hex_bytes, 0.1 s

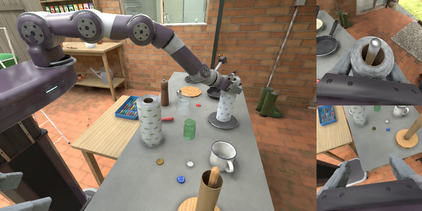R -244 256 132, 37 73 57, 87 -5 -49, 94. L 336 343 649, 81 49 31, 36 0 -93, 71. Base. Camera 547, -3 55 83, 100 5 0

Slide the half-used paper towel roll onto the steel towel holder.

80080080080080080000080080080080080080043D800800800
